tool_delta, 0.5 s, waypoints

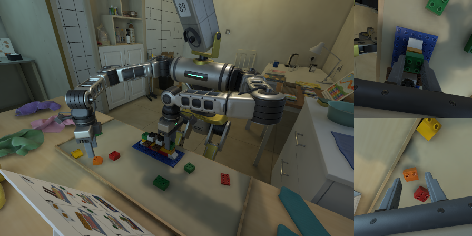R -305 423 480, 0 100 0, -23 0 97, 45. L -7 416 525, 0 100 0, -52 0 -86, 30. Base. Camera 493, 2 49 87, 100 -5 0

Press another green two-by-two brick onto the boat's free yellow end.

R500500500 L500500515500500500471 B500500500
